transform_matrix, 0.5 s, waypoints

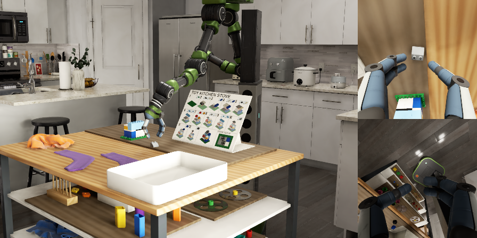R 346 -175 1121, 0 0 -100, -79 -62 0, 21, tips 0 -19 129, 12 18 131, -12 18 131. L 243 803 943, 0 -3 -100, 63 78 -2, 45, tips 0 32 145, 12 -30 147, -12 -30 147. Base. Camera -563 2811 1410, 31 -93 -18, -95 -32 0
right matrix: 0.616 -0.787 -0.003 0.346 -0.787 -0.616 -0.001 -0.175 -0.001 0.003 -1.000 1.121; gripper: 0.021; thumb: 0.000 -0.019 0.129; index: 0.012 0.018 0.131; middle: -0.012 0.018 0.131
left matrix: -0.778 0.629 -0.002 0.243 0.628 0.777 -0.030 0.803 -0.018 -0.024 -1.000 0.943; gripper: 0.045; thumb: 0.000 0.032 0.145; index: 0.012 -0.030 0.147; middle: -0.012 -0.030 0.147
base: 0.000 0.000 0.000

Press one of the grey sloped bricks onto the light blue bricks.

right matrix: 0.616 -0.787 -0.002 0.346 -0.787 -0.616 -0.001 -0.175 0.000 0.002 -1.000 1.121; index: 0.012 0.018 0.130
left matrix: -0.783 0.622 -0.005 0.241 0.622 0.783 -0.023 0.803 -0.010 -0.021 -1.000 0.924; index: 0.012 -0.031 0.147; middle: -0.012 -0.031 0.147
